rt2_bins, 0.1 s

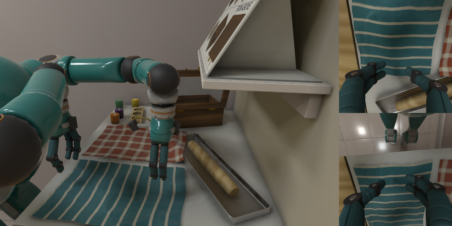R 288 -52 901, 1 1 -100, -4 100 1, 42, tips 0 -30 146, 12 29 147, -12 29 147. L 558 -49 910, -1 -2 -100, -2 100 -2, 42, tips 0 30 146, 12 -29 147, -12 -29 147. Base. Camera 655 -556 1269, -14 92 -37, 99 16 2

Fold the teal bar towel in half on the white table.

0 128 128 128 128 128 128 171 128 128 128 128 128 128 128 128 128 128 128 128 128 128 128 171 128 128 128 128 128 128 128 128 128 130 126 128
